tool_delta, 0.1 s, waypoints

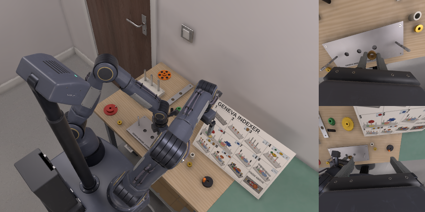R 175 981 663, 0 100 0, 69 0 -72, 110. L 11 1193 734, 0 100 0, 41 0 -91, 27. Base. Camera 1292, 0 79 61, 100 0 0

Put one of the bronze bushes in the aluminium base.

R500500500500500500500 L499510512500500500474 B500499500
